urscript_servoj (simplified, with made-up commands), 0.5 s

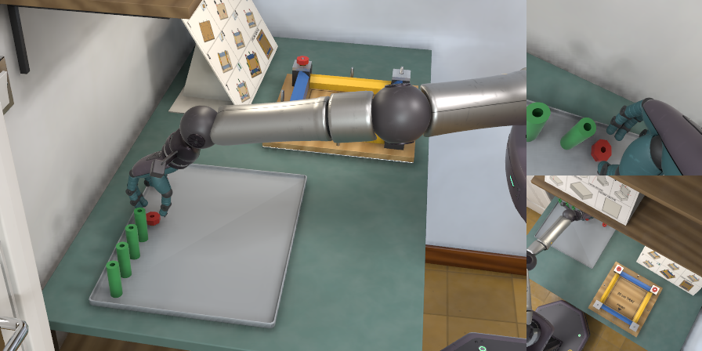R joints -28 87 -64 35 55 42 20, 826 116 846, 0 0 -100, 95 -31 1, 35, tips 15 22 125, 24 72 125, 7 72 125, -10 41 66, -22 39 60. Torso joints 699. Base. Camera 411 1270 1755, 14 -81 -57, -99 -17 0
servoj([-0.4840, 1.5261, -1.1184, 0.6180, 0.9535, 0.7248, 0.3546])
rq_move(161)
set_thumb([0.015, 0.022, 0.125])
set_index([0.024, 0.072, 0.125])
set_middle([0.007, 0.072, 0.125])
set_ring([-0.010, 0.041, 0.066])
set_little([-0.022, 0.039, 0.060])
set_torso([0.699])
set_base([0.000, 0.000, 0.0000])

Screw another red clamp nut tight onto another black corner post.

servoj([-0.4600, 1.5734, -1.1200, 0.5605, 0.9402, 0.7278, 0.4031])
set_thumb([0.014, 0.022, 0.125])
set_little([-0.021, 0.039, 0.060])
